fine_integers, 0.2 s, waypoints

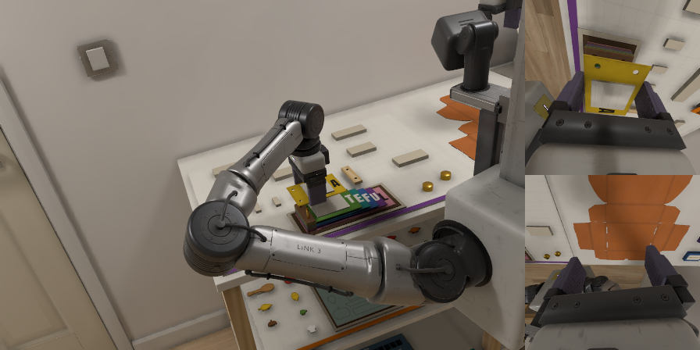R 402 -372 273, 0 0 -100, 0 -100 0, 94. L 360 262 95, 1 0 -100, 98 -20 1, 79. Base. Camera -381 684 684, 78 -33 -53, -48 -86 -16
40193,-37236,27268,31415,1,-7,9400,36044,26201,9489,24368,19812,132,7902,0,0,0

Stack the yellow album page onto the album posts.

40215,-37216,27280,31414,4,-4,9400,35002,25613,9389,24331,19916,-6,7123,5,45,1
